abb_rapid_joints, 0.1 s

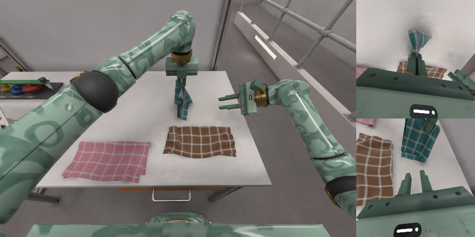R joints 34 38 -17 103 109 -84 -57, 531 -179 951, 32 78 -54, 86 0 51, 24. L joints 88 -6 -62 48 109 -129 95, 588 -14 984, 0 -2 -100, 0 -100 2, 3. Torso joints 303. Base. Head 0 52. Camera 156 0 1331, 62 0 -79, 0 -100 0
T_ROB_R: MoveAbsJ [33.8,38.2,-16.7,103.0,108.9,-83.5,-56.6], vmax, fine, tool0;
T_ROB_R: g_MoveTo 23.9;
T_ROB_L: MoveAbsJ [87.8,-5.9,-61.6,48.5,108.6,-128.9,94.7], vmax, fine, tool0;
T_ROB_L: g_MoveTo 3.4;
Set_torso [302.6];
Set_base [0.0,0.0,0.0];
Set_head [0.0,51.9];

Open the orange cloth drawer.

T_ROB_L: MoveAbsJ [91.9,-5.9,-61.4,48.6,115.5,-134.4,99.3], vmax, fine, tool0;
T_ROB_L: g_MoveTo 5.3;
Set_base [0.0,-0.1,0.0];
